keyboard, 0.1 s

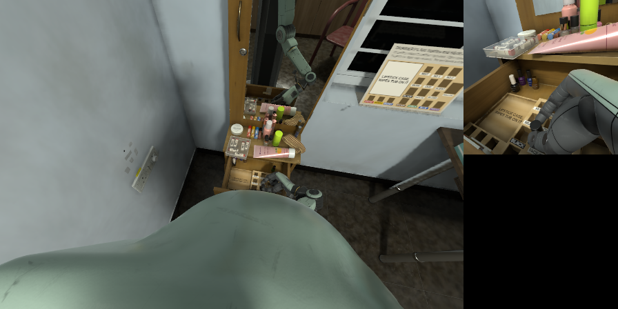R 173 931 363, -71 70 -1, -2 0 100, 5, tips 20 39 149, 21 73 150, 8 55 75, -13 51 67. Base. Camera 1005, 0 86 51, 100 0 0

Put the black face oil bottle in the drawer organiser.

> f2 x5 thumb 0 -1 1 index 0 1 1
